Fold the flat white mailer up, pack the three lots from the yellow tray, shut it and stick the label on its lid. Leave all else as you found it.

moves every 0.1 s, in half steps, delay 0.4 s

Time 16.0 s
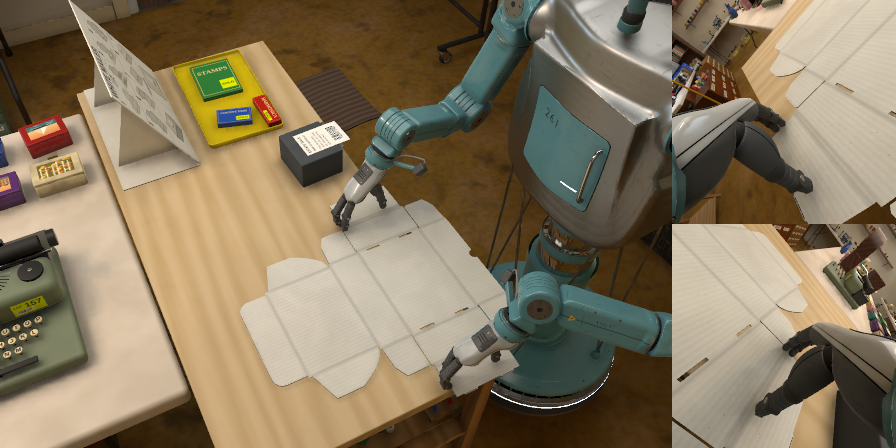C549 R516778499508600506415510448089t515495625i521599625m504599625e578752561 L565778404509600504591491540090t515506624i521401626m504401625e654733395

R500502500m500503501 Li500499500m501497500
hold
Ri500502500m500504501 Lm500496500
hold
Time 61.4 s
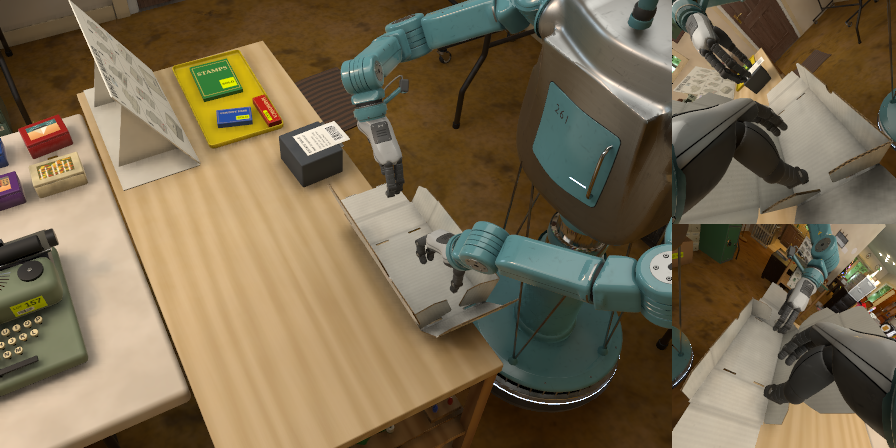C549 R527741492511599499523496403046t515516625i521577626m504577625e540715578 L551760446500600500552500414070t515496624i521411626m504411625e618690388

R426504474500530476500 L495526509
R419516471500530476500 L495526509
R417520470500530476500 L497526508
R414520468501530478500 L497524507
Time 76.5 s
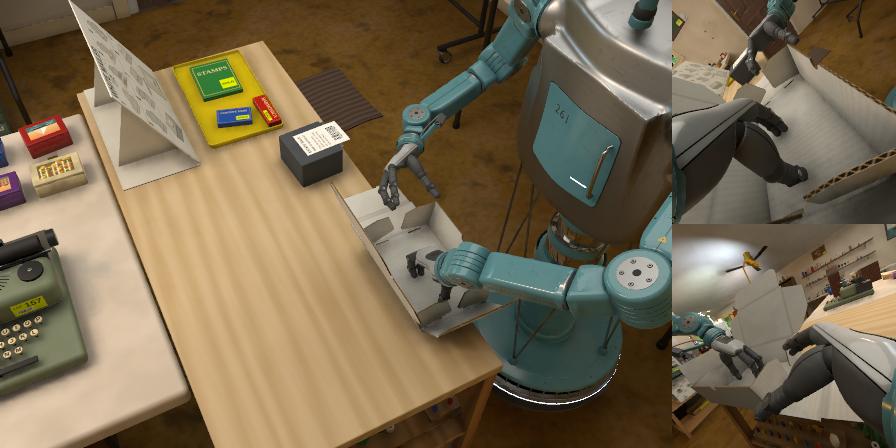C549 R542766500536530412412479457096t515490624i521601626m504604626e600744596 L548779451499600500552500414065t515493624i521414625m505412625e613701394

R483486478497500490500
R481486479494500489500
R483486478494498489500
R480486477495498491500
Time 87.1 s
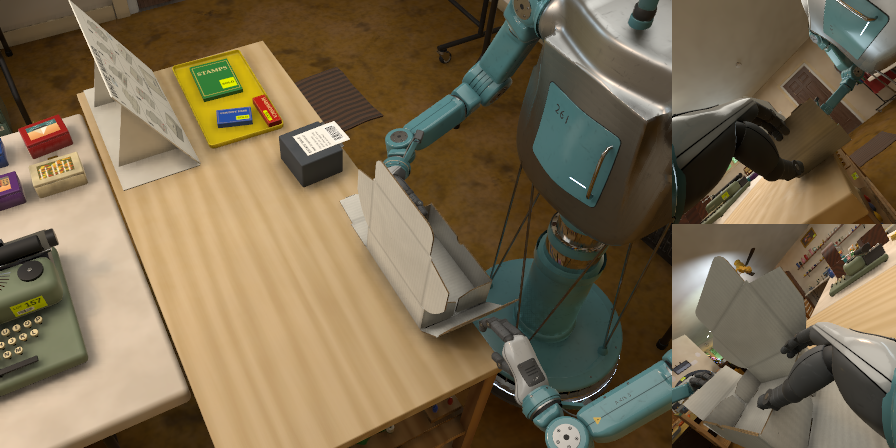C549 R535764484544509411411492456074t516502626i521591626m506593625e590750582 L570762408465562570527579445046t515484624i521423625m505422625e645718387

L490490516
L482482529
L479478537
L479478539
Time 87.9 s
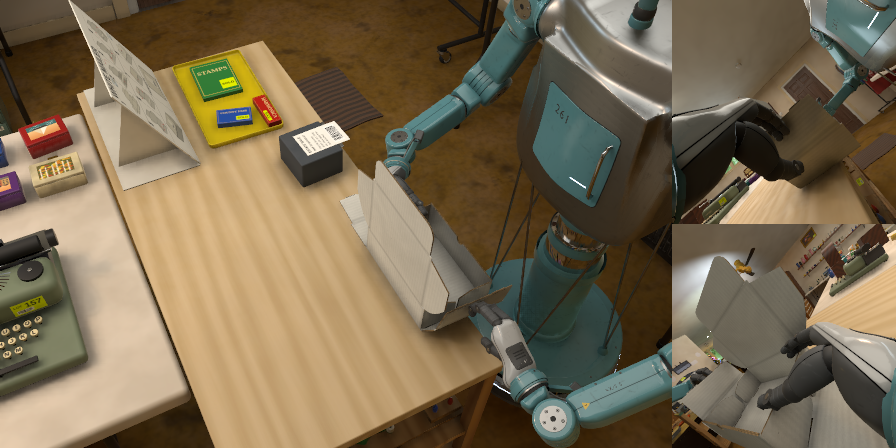C549 R535764484544509411411492456074t516502626i521591626m506593625e590750582 L566759415465562570527579445046t515484624i521423625m505423625e645718387

L476500544
L478504544
L480508541498500498500i500499500
L481510537493500497500
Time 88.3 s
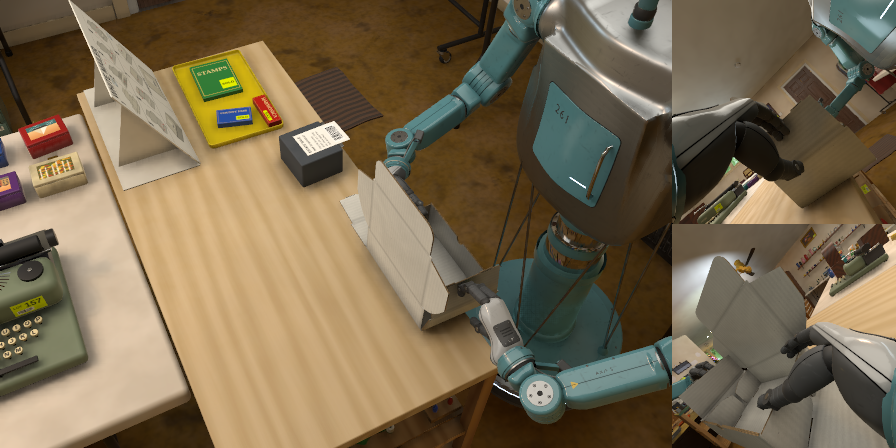C549 R535764484544509411411492456074t516502626i521591626m506593625e590750582 L562757424465562571527579445046t515484624i521423625m505423625e645718387

L487508524
Li500498501
Lm499499501
hold
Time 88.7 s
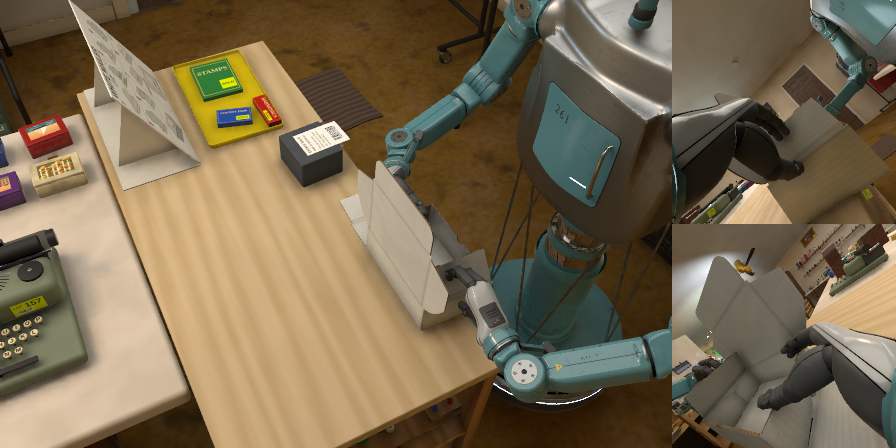C549 R535764484544509411411492456074t516502626i521591626m506593625e590750582 L558758433465563570528578444046t515484624i521423625m505423625e643720389

hold
L497504505485500492500i500501500
L495506507471500484500t500501501m500499500
L495508507467500483500
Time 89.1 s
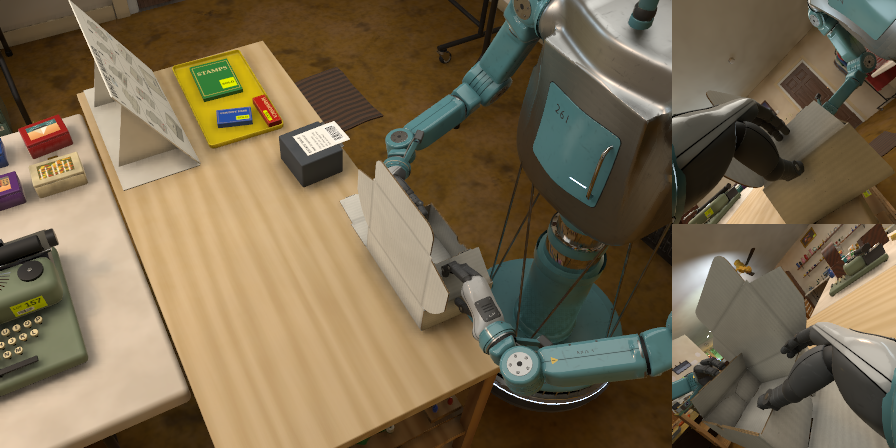C549 R535764484544509411411492456074t516502626i521591626m506593625e590750582 L557758435466564569528577443047t515484624i521421626m504422625e642720389

L495512507467500483500
L495520507469500484500t500499500
L497528507476500489500m501502500
L498538502m501503500
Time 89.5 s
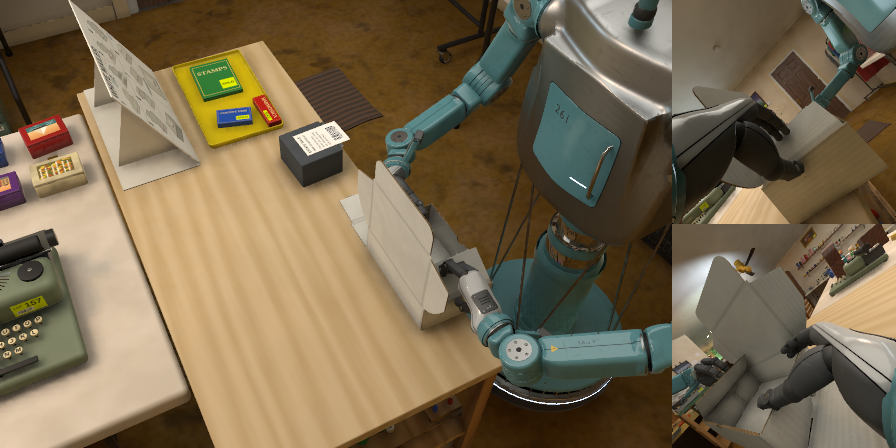C549 R535764484544509411411492456074t516502626i521591626m506593625e590750582 L556759436471575560533566433048t515485625i521422626m504421626e641717387

L500540500
L498528502491500493500i500501499m500504499
L495514507476500487500
L493504509467500485500
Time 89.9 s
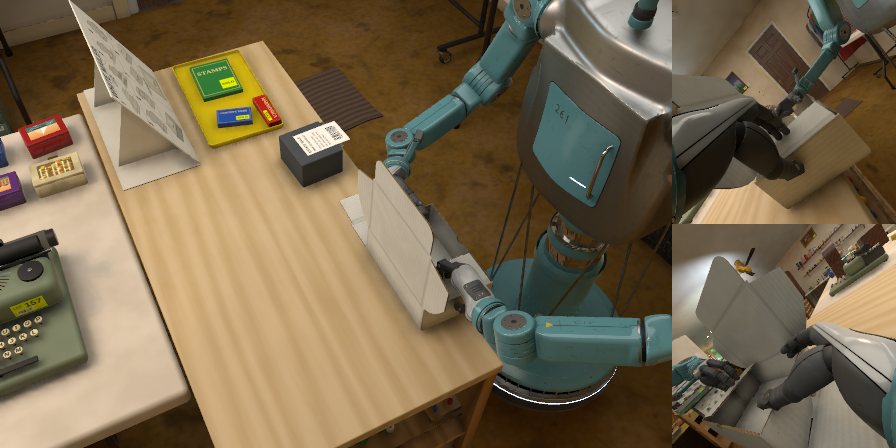C549 R535764484544509411411492456074t516502626i521591626m506593625e590750582 L556764437478587544538549422048t515484625i521422626m504420626e639711385

L495500509465500483500e458438490
L495498509465500481500
L495498507467500483500m500501501
L497500505480500489500
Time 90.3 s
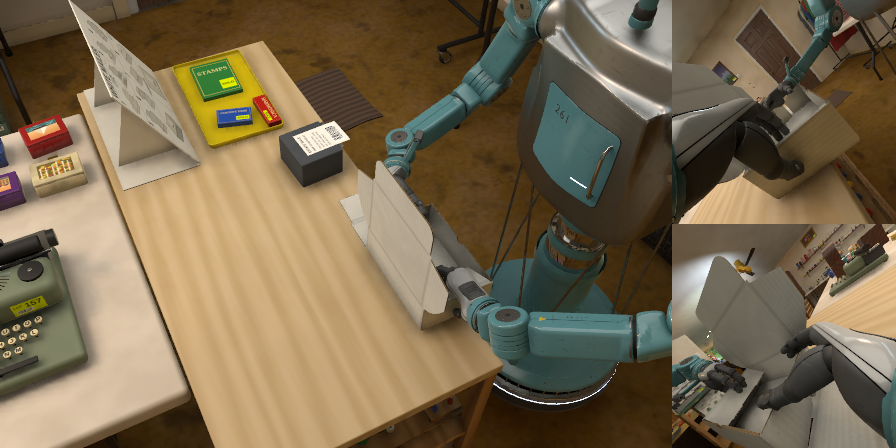C549 R535764484544509411411492456074t516502626i521591626m506593625e590750582 L556770438483593534541538417046t515484625i521423625m504423625e636710385

hold
Lm499500500
L500502500500500500500
hold
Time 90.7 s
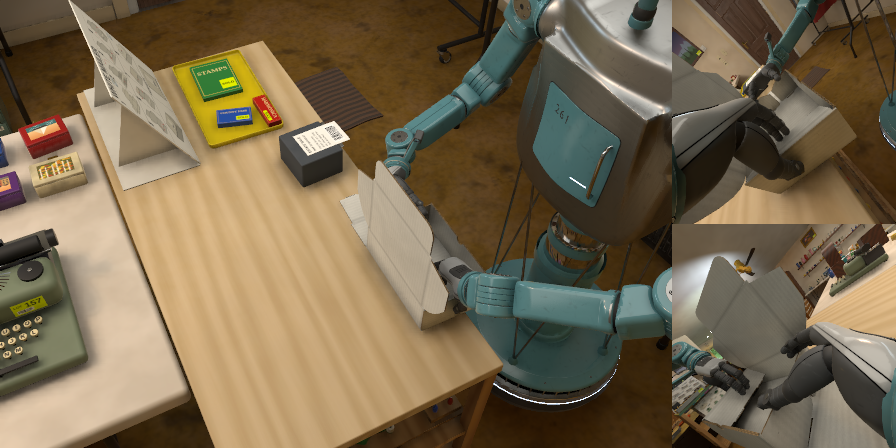C549 R535764484544509411411492456074t516502626i521591626m506593625e590750582 L555769439494599511544512411046t515484625i521423625m504423625e626697385

hold
L496504499498500498500t500497499i500502500
L493508497493500495500t500495499i500504500
L495510497491500495500
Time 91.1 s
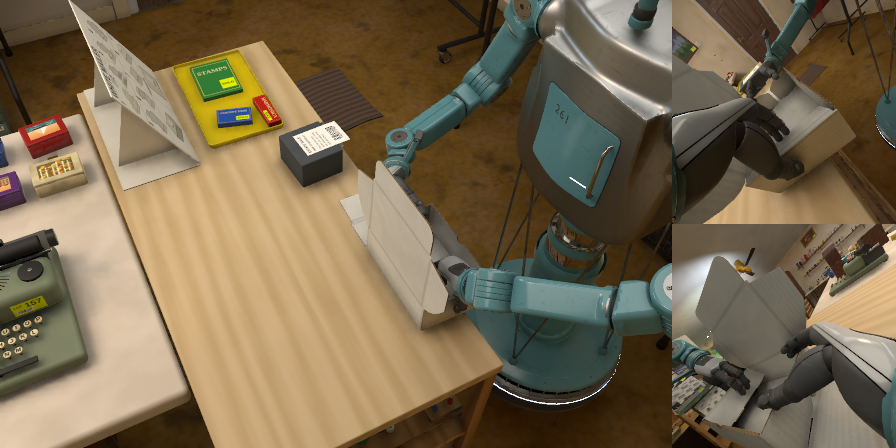C549 R535764484544509411411492456074t516502626i521591626m506593625e590750582 L555769439495599509544510411046t515484625i521423625m504423625e625696385

L499512494491500495500t500495500m501502500
L501514496491500495500t500495500
L501514496491500495500t500495500i500503500m500503500
L501512496i500504500m500504500
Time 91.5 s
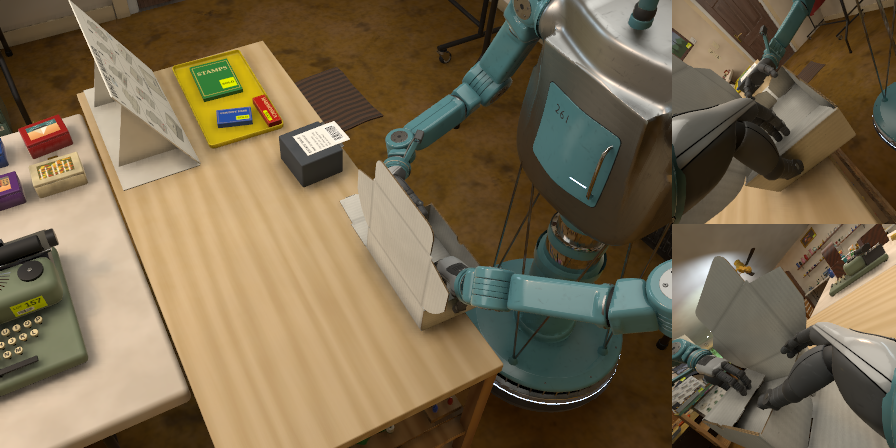C549 R535764484544509411411492456074t516502626i521591626m506593625e590750582 L555770438497600506544507410043t515482624i521425625m504422625e624695385

L501512494t500496500i500504500
L503510493t500496499i500504499m500503499
L503508493t500495499i500503500m500502500
L503506493i500503500m500502500
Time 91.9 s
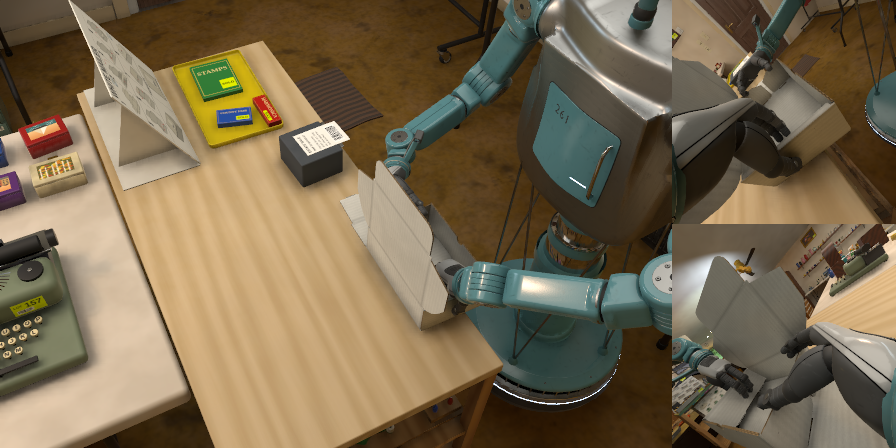C549 R535764484544509411411492456074t516503626i521591626m506593625e590750582 L555772437500600500544500410037t515477624i521427625m504425625e621693386

L503504493
L503504493t500498500i499503500m500502500
L503504493t500498500i499504500
L501502494t500498500m500502500
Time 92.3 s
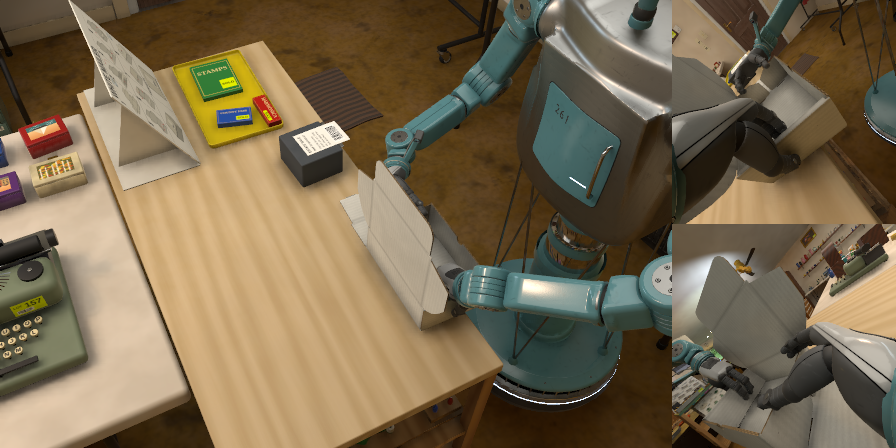C549 R535764484544509411411492456074t516503626i521591626m506593625e590750582 L556774436500600500544500410029t515473623i521429625m504428625e622694386

L501502494t500497499i500505499m500503499
L501502494t500496499i500506499m500504499
Lt500495499i500507498m500504499
Lt500495499
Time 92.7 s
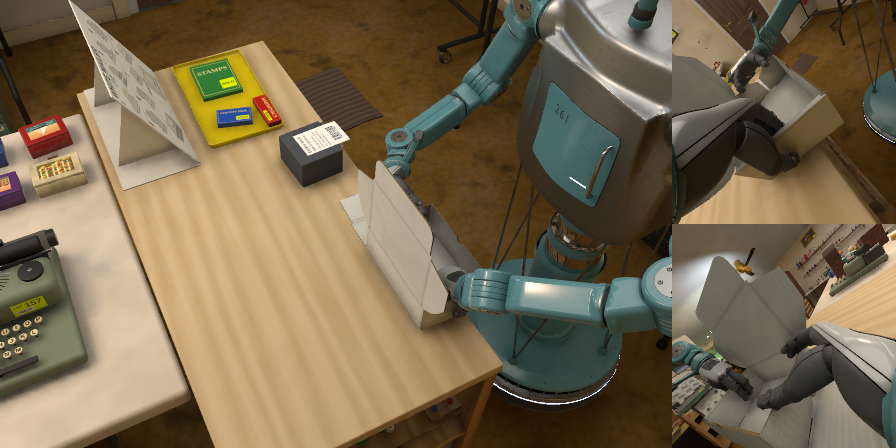C549 R535764484544509411411492456074t516503626i521591626m506593625e590750582 L556774435500600500544500410026t516470623i521430625m504429625e622694386

R500500500500500500500 L500500500t500494499i500507499m500504500
Lt501493498i500507498m500504499
Lt501491498i500508498m500505499
Lt501490497i500509498
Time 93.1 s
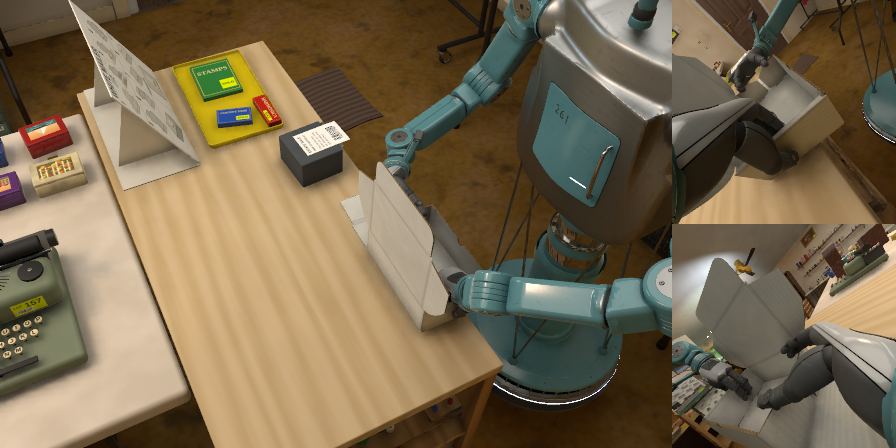C549 R535764484544509411411492456074t516503626i521591626m506593625e590750582 L557774434500600500544500410021t516468623i521432625m504431625e623694386

Lt501488497i500509498m500505499
Rt499502500i500499500m499499500 Lt501487496i500510497
R498506500502500498500t500506500i500496500m499498500 Lt501486495i499511497m500506498
R498508500501500496500t500507500i500495500 L500502498t501485495i499512497
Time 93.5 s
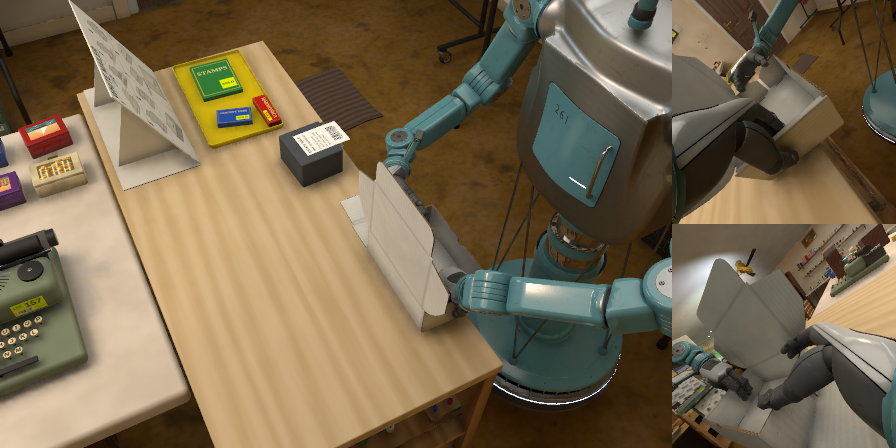C549 R535763484544509411411491455074t516503626i521591626m505593625e591750582 L557774434500600500544500410020t516468623i521433625m504433625e623694386

Rt499503500i500498500 Lt501484495m500507498
Rt499499500i500502500m498500500 Lt502483495i500513497
Rt499496499i500504500m498501500 Lt502482494i500513496
Rt499495499i500504500m498502500 Lt502481493i500514496m501507497
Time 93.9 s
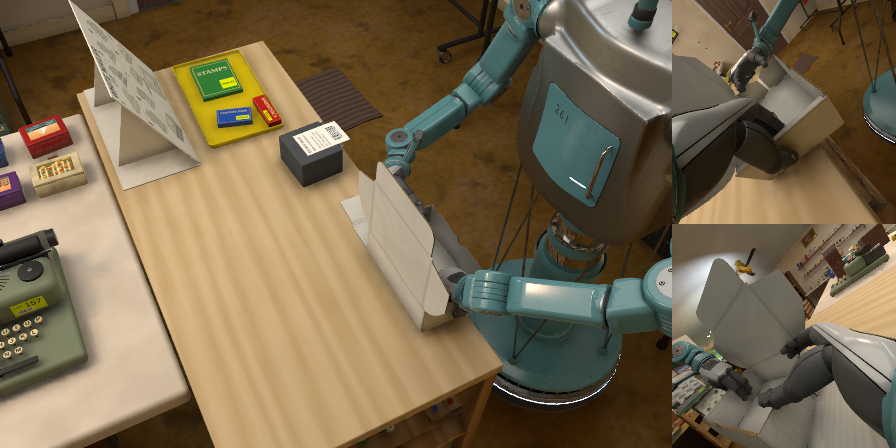C549 R535763484544509411411492455069t516506626i521588626m506592625e590750582 L557774434500600500544500410019t516467623i521434625m504433625e623694386

Rt499495499i500504499
Rt499495499 Lt502479492i499515495m501508497
hold
Rt498496500i500501500m498502500 Lt502477491i499517494
Ri500501500
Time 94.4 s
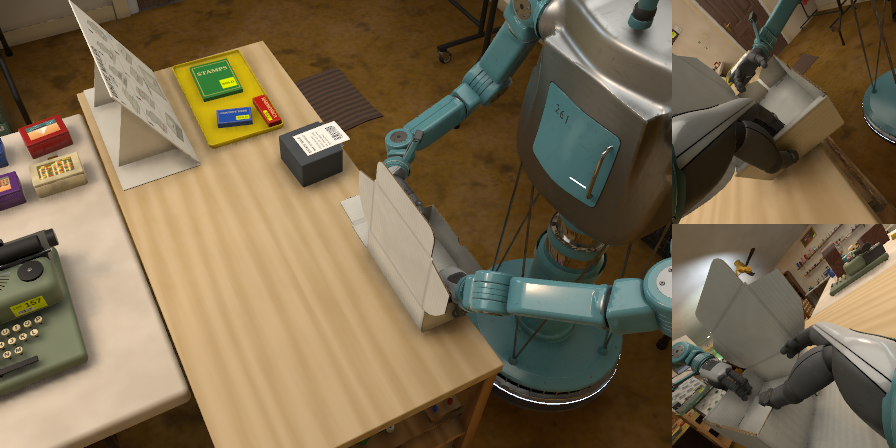C549 R535763484544508411411492455071t516506625i521591626m506593625e590750581 L557774434500600500544500410018t516467623i521434625m504434625e623694386

Ri500501500 Lt502476490i499517494m500509497
Lt503475489i499518494
Rt499500499m498501500
Rt499502500i500498501m498500500 Lt503473488i500519493m500510496
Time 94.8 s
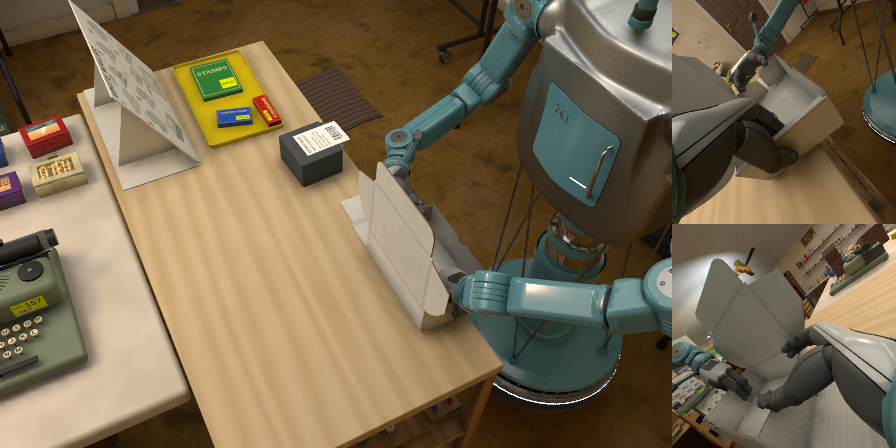C549 R535763484544508411411492455076t517502625i521593625m506593625e590750581 L557774434500600500544500410018t516467623i521434625m505434625e623694386

hold
Rt498500500i500499500
Rt498499500m498501500
Rt498498500 Lt502478490i499515495m500507498
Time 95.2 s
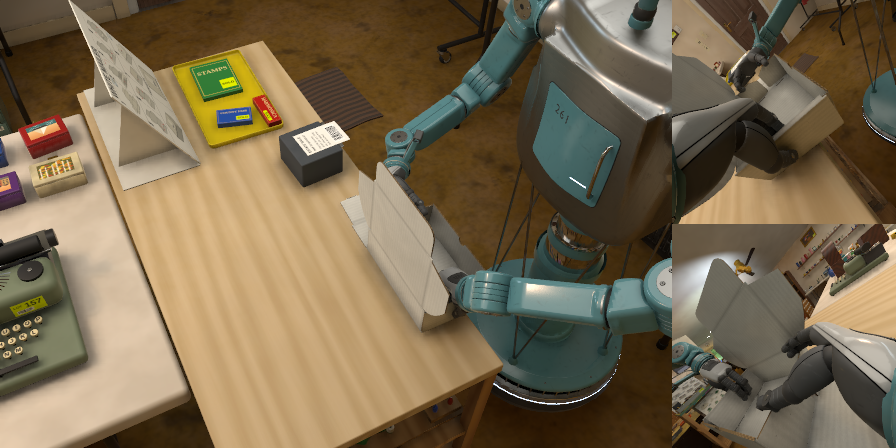C549 R535763484544508411411492455078t517501625i521594625m506594625e590750582 L557774434500600500544500410016t516466623i520435625m504434625e623694386

R500508502t498497499i500502500
Li499516494
Rt498500500i500499500 Lt503476488i499517493m501508497
Rt498499500i500499500
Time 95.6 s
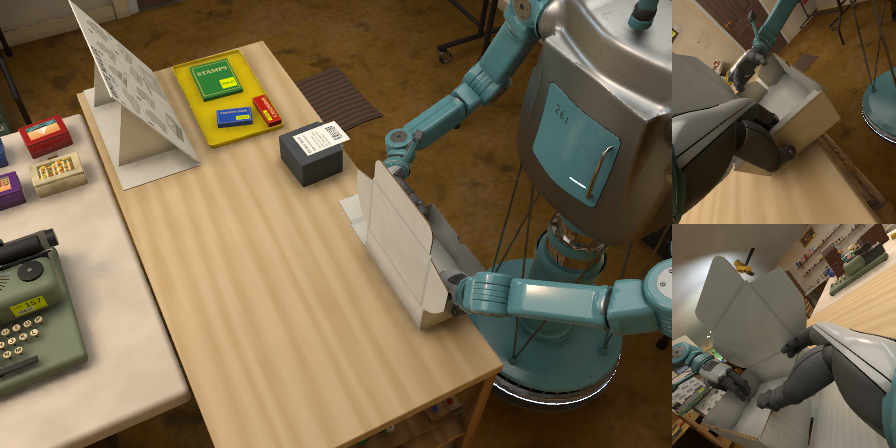C549 R535763484544508411411492455075t517503625i521592626m506594625e590750582 L557774434500600500544500410004t516460621i521441623m504440623e623695386

Rt498498500
Ri500501500
hold
Rt498499500
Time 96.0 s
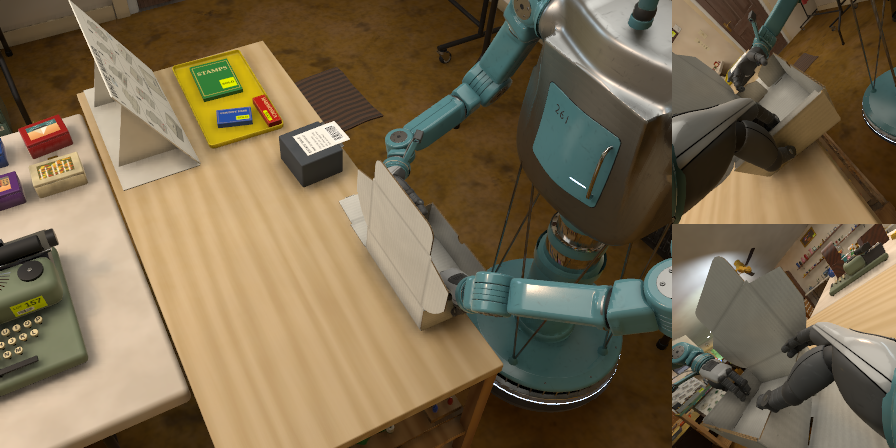C549 R535764484544508411411492455077t518502625i521593626m506594625e590750582 L557774434500600500544500410004t516460622i522442624m505441623e623694386

Rt498502500i500498500m498499500
R500506500t498504500i500497500 Lt502476489i498515494
Rt498505500i500497500m498498500 Lt501482493i498511496m499505498
Rt498501500i500499500m498499500 Lt501486495i498508497m499504499
Rt498498500i500501500m498500500 L498502502t500489496i498507498m500503499
Rt498497499i500502500 L498504502t500491497i499505498
Rt498497499i500502500m498501500 L498508500t500492498i500504499m500502499
Rt498497499i500502500 L498512500t500493498
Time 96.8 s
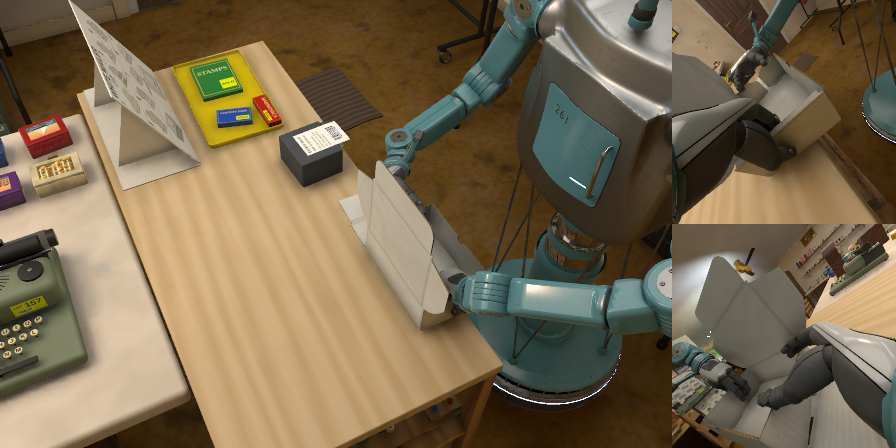C549 R535764484544509411411492455072t518505625i521591626m506593625e590750582 L557774434500600500544500410004t516461622i522442624m504441624e623694386

Rt498496500 L498514500i500503499
L500516500t500493498m500501500
L500514500t500494498i499502500
L500512500t500493498
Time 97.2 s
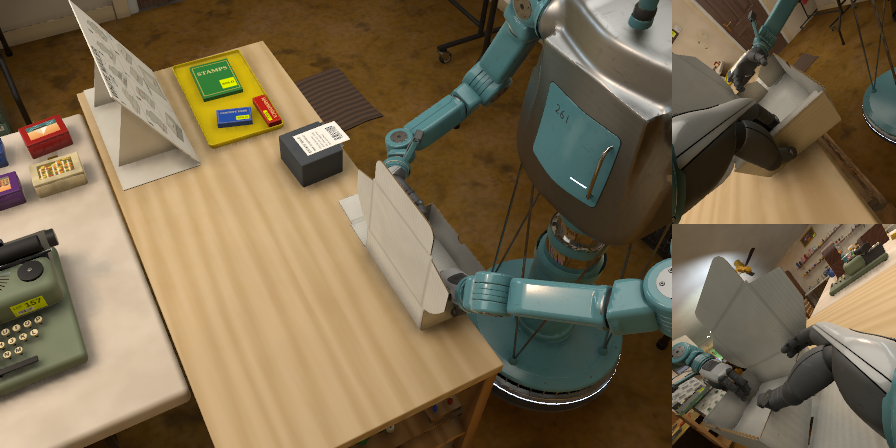C549 R535763484544508411411492455075t517503625i521593626m506594625e590750582 L557774434500600500544500410005t516462623i521442624m504441624e623695386

Rt498502500i500499500m498500500 Li500502500
Rt498505500i500496500m498498500 Li500502499
Rt498505500
Rt498502500i500499500m498499500 Lt501494498
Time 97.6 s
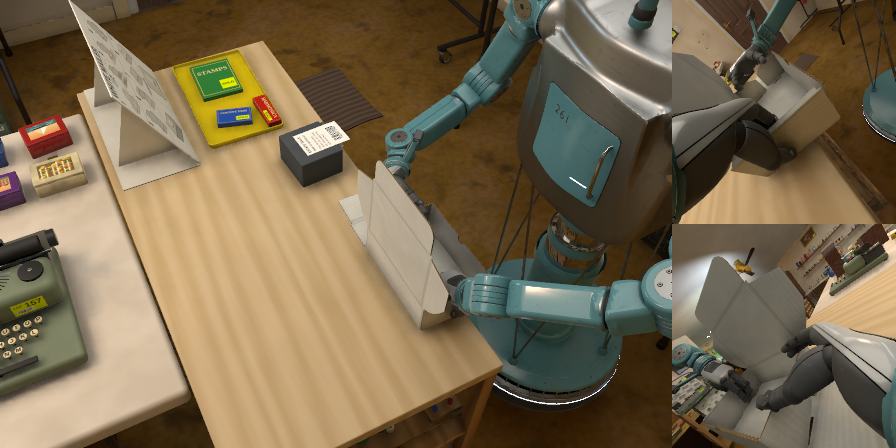C549 R535763484544508411411492455078t517501625i521594626m506594625e590750582 L557776434500600500544500410006t516462623i521441625m504441624e623696386

Rt499498500i500501500m498500500
Rt499496499i500503500m498501500 Lt500495498
Rt499496499 Lt500498500i500501500m500501500
Rt499496499i500502500 Lt500501500i500499500m500499500
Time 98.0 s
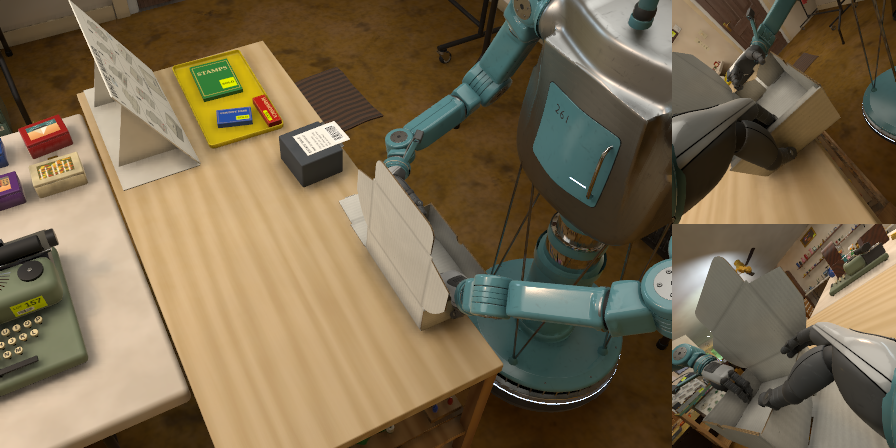C549 R535764484544509411411492455072t517505625i521590626m506593625e590750582 L557776434500600500544500410006t516462623i521441625m504441624e623696386

Rt499496500 Lt500501500
Ri500501500 Lt500501500i500498500m500498500
Rm498501500 Lt500502500i500497500m500497500
Lt500505500i500495500m500495500
Rt499500500i500499500m498500500 Lt500510501i500493501m500493501
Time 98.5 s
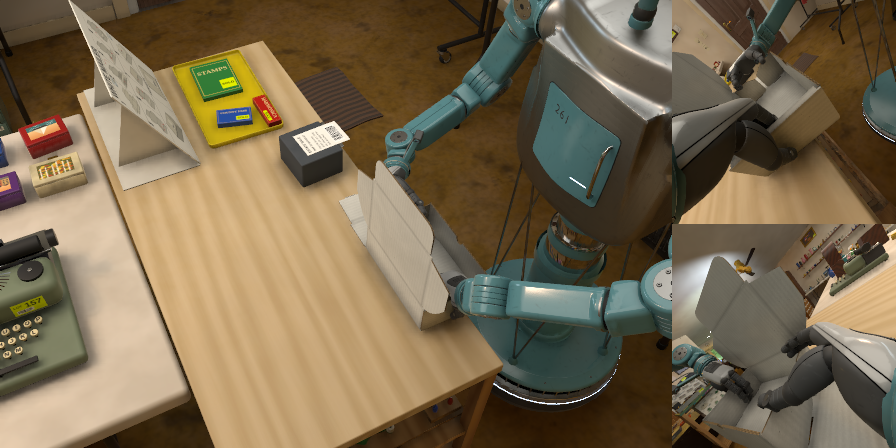C549 R535764484544508411411492455076t517503625i521593626m506594625e590750581 L557776434500600500544500410007t516463623i521441625m504441624e623696386

Rt499504500i500497500m498499500 Lm500494501
Rt499505500 Lt500506501i500496501
Rt499502500 Lt500503500i500498500
Rt499499500i500501500m498500500
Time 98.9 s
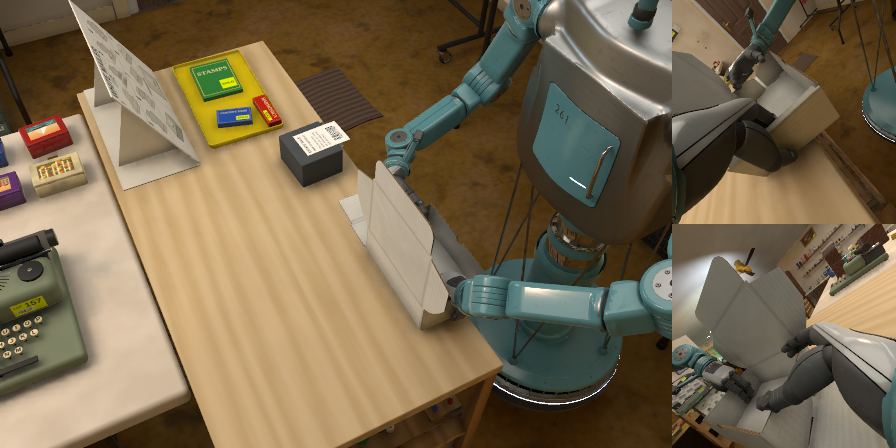C549 R535764484544508411411492455078t517501625i521594626m506594625e590750582 L557777434500600500544500410013t515466623i521437625m504437624e623696386

Rt499497500 Lm500499500
Ri500502500m498501500 Lt500501500
Rt499497499
hold
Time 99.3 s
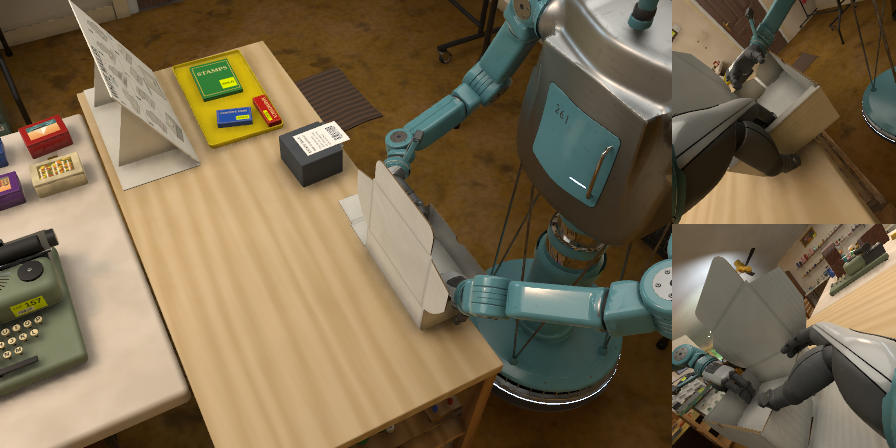C549 R535764484544509411411492455073t517504625i521591626m506594625e590750582 L557777434500600500544500410028t515475624i521431626m504432625e623696386

L500498500
Rt499497500i500501500 L500470500
L500436500
L500418498
L505422493
Rt499502500i500498500m498500500 L514452486
Rt499506500i500496500m498499500 L521488477
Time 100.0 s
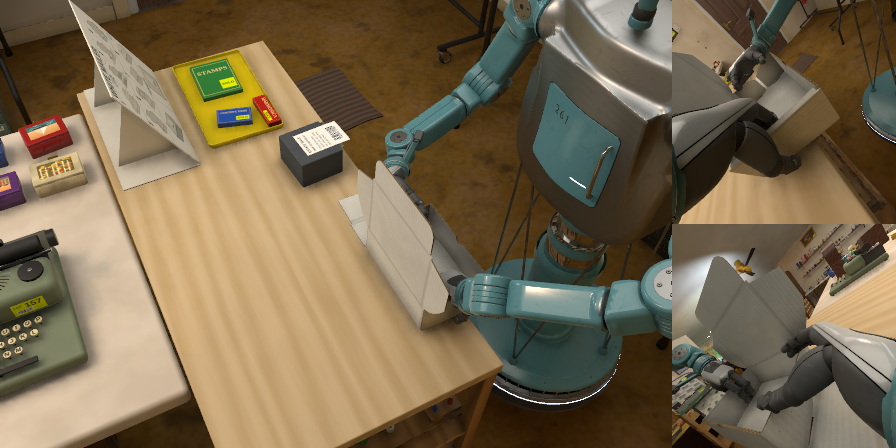C549 R535764484544508411411492455078t517501625i521593626m507594625e590750581 L557774434500600500544500410030t515475624i521431625m504431625e623695386

L515510482
Rt499502500i500499500 L507520493
Rt499498500i500502500m498500500 L500522500
L500526498
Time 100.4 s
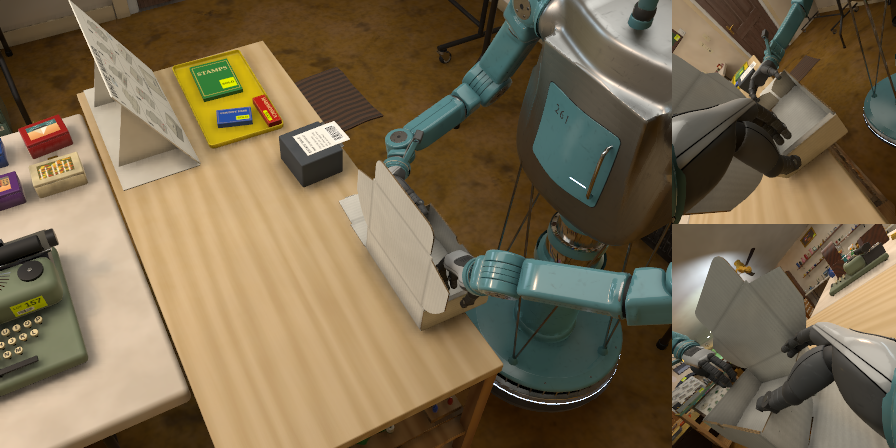C549 R535764484544508411411492455079t517500625i521594626m507594625e590750581 L558759433500600500544500410030t515475624i521431625m504431625e627686382

Rt499497500i500502500 L501526496i500497501
Rm498500500 Lm500499501
Rt499497499i500502499 L503512495
Rm498501500 L503498495i500495501
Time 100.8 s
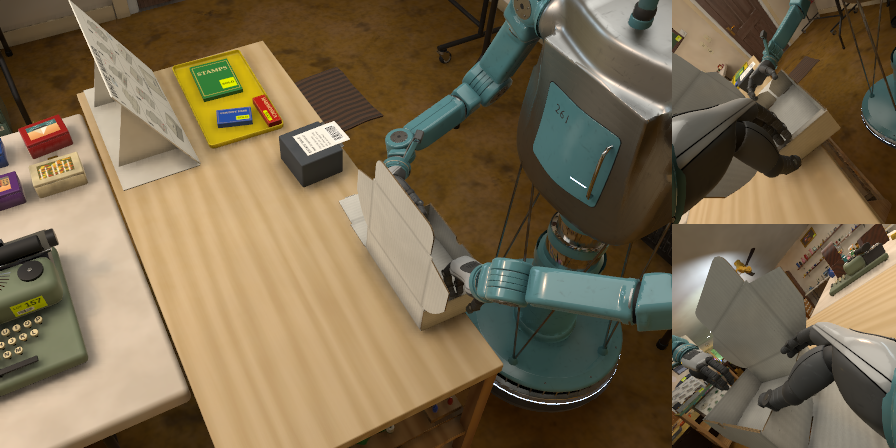C549 R535764485544509411411492455074t517504625i521591626m506594625e590750581 L560761431499600501544501410029t515475624i521433625m504431625e629687381

L501486496i501496501m500499501
L500474498
L498476500i500501500m500501500
Rt499498500
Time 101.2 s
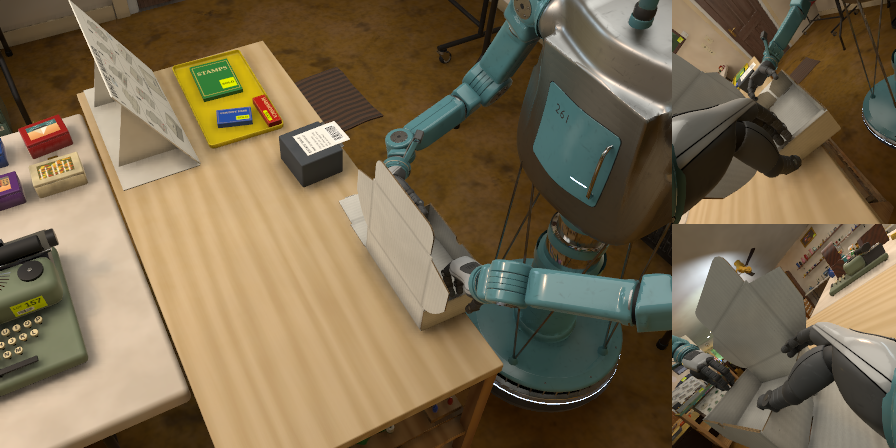C549 R535764484544508411411492455077t517502625i521593626m507594625e590750581 L560761431499600502544502410029t515475624i521433625m504431625e629688381

hold
Li500501500
Rt499500500i500494500m498496500 L498500502t500502500i500499500m500498500
R499484504t499510501i499488501m498493500 L483500525500496500500t500508500i500493500m500492500
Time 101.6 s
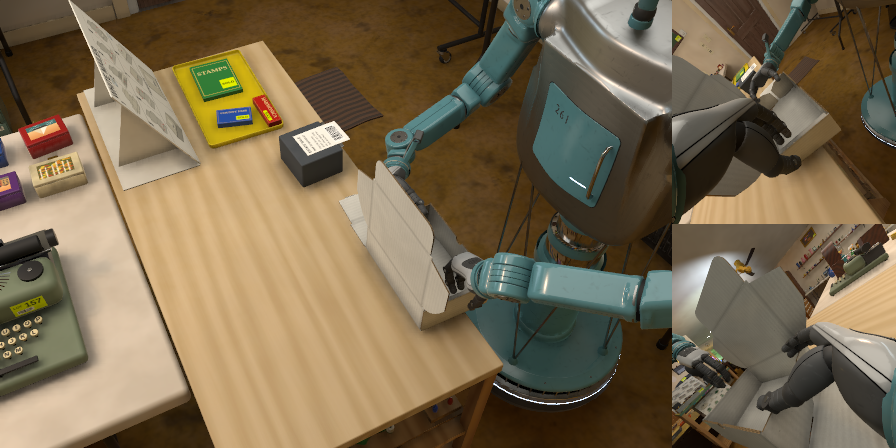C549 R535764484544508411411492455078t517501624i521595625m507594625e590750582 L561757430500600500544500410031t515476624i522429626m504430626e630685381

R495460509t500523500i499481500m498489499 L465500554500490500500t500513500i500487500m500487500
R487454536t501535497i499476498m499486499 L455504567500488500500t500516500i500484500m500484500
R476470570t501531494i500479496m500486498 L456510569500488500500t500513500i500487500m500487500
R473488591t499490499i501504500m499499501 L467528553500492500500
R475502595500502500500t498484502i501511502m499502502 L481552535
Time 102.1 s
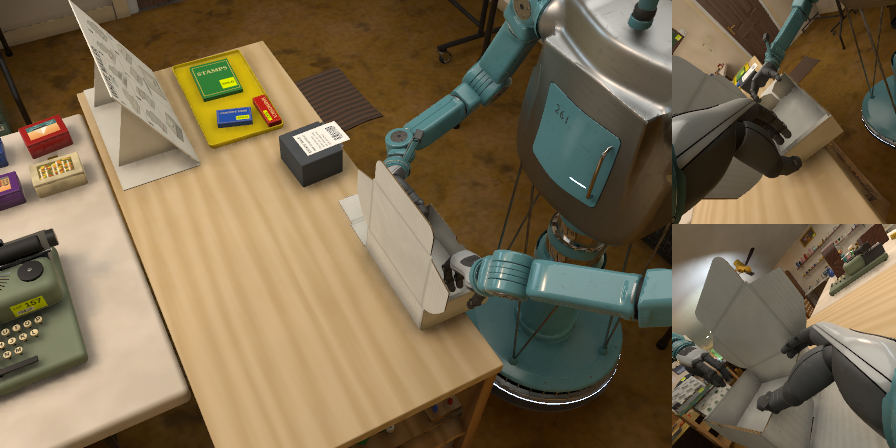C549 R535763485544509411411493456073t516502625i521589625m505591625e590750583 L559757432500600500545500411035t515478624i521428625m504428626e628685382

R488524587503510504500i500510502m500500501 L487562522
R497524551t500495500i500504500m500498500 L494538513
R502512514502504502500t500498500i500501500
R500500498
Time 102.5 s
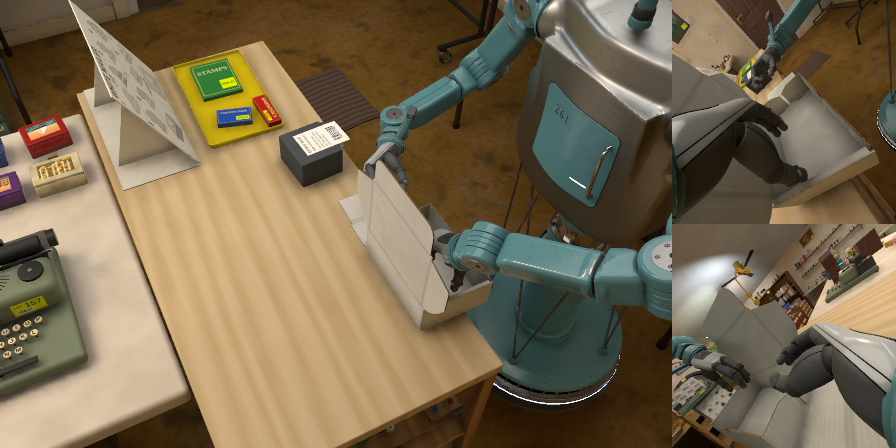C549 R531756498544509411411493456024t516532622i521567623m505577624e590745592 L550760446501600500552500414068t515494624i521411626m504411626e616685388

hold
R500500500
R501506508500502502500 L498506502
R504522528503510504500 L497522508
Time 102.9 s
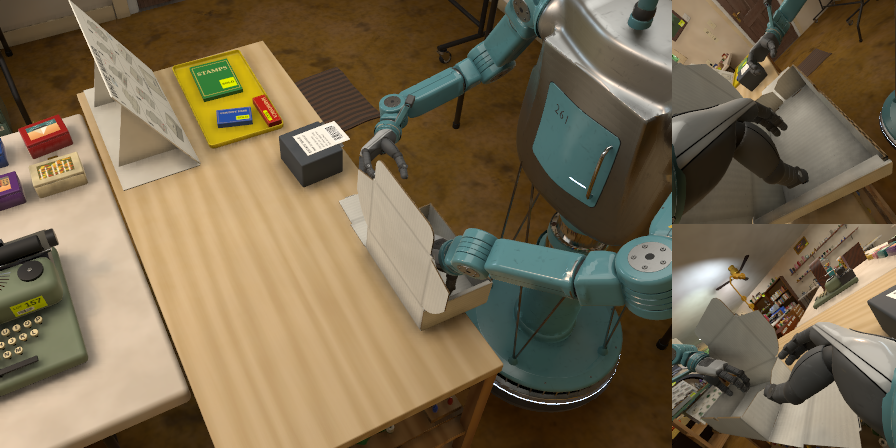C549 R529759509539511409409492460046t515516624i521578625m504578625e594744596 L549768449500600500552500415070t515495624i521411626m504411626e613690391

R507540549507518505500 L496536511
R510556567509526509500 L495536509
R511568577512530510500 L497532505
R514574579512532510500 L500526502
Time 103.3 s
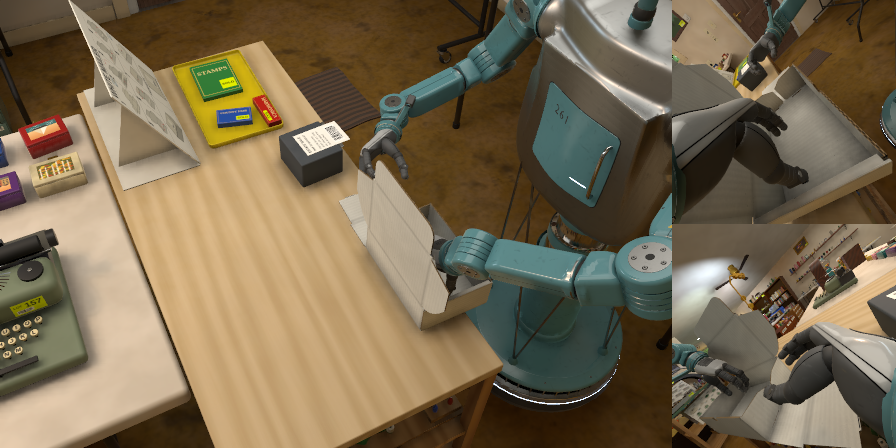C549 R529760510538512408408492461047t515516625i521578625m504578625e595744596 L549768449500600500552500415070t515495624i521411626m504411626e613690391

R516578570512530510500 L500524502
R525586545509524509500 L500522500
R528578522507516505500 L500518500
R515544506504508501500 Lm500499500
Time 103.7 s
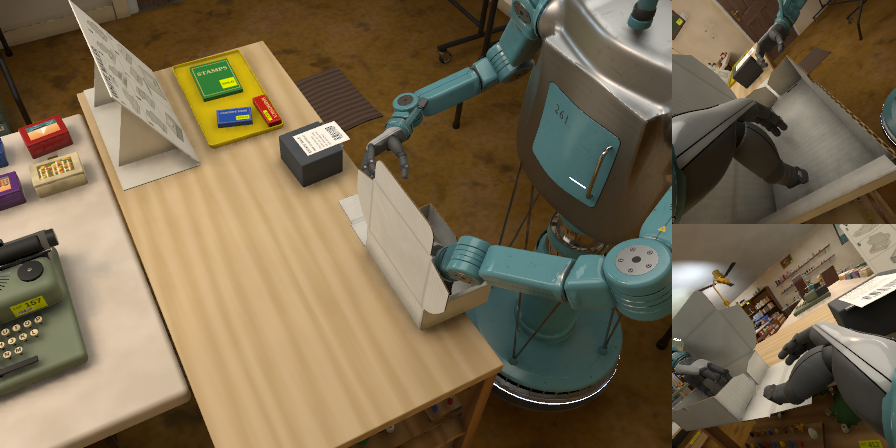C549 R530769521524518405404489474047t515516625i521578625m504578625e608744596 L548775451500600500552500415070t515495624i521411626m504411626e611695394

R502514500 L502514498
hold
Lm500498501
hold
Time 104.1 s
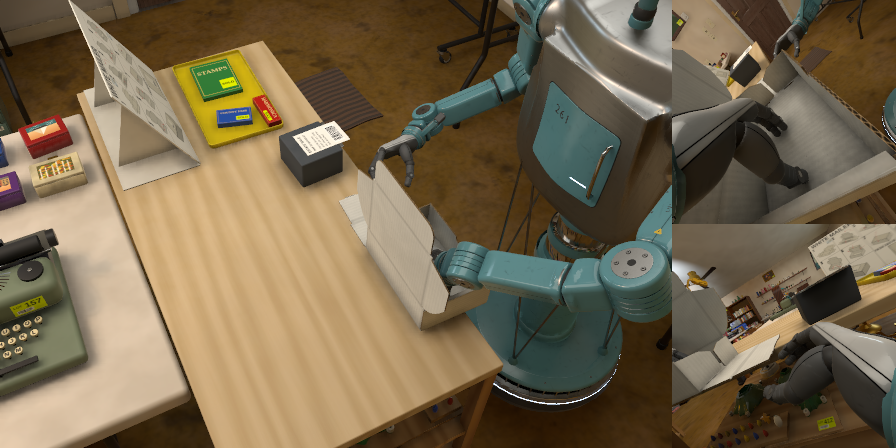C549 R535788534502527404402483494047t515516625i521578625m504578625e619747587 L548779451499600501552501415069t515495624i521411626m504412625e611697395

Lm500497501
R498498500
L504514497t500500501
Li499500500m499496501
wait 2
